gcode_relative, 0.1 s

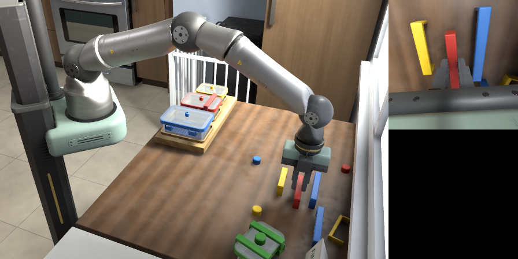R 494 -519 40, 0 0 -100, 76 -65 0, 15. Base. Camera -36 -1087 686, 31 78 -55, 93 -37 1

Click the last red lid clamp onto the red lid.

G91 G1 X-1.1 Y2.6 Z13.0 A0.0 B0.0 C0.0 S0.0
